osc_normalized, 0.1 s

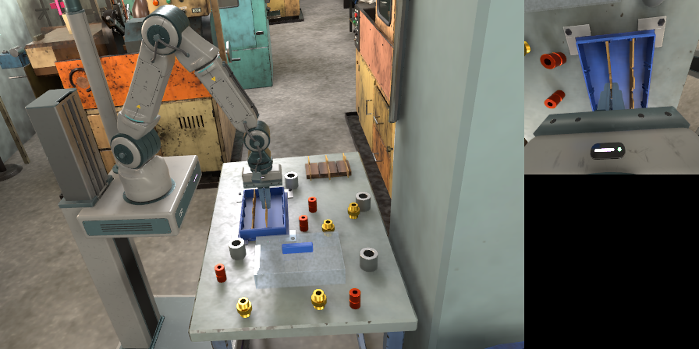R 433 -55 63, 0 -2 -100, -100 -7 0, 2. Base. Camera 598 -1079 796, -14 84 -52, 99 9 -11

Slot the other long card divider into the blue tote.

[-0.001, -0.007, -0.013, 0.013, 0.004, -0.013, 1.00, 0.000, 0.000, 0.000]
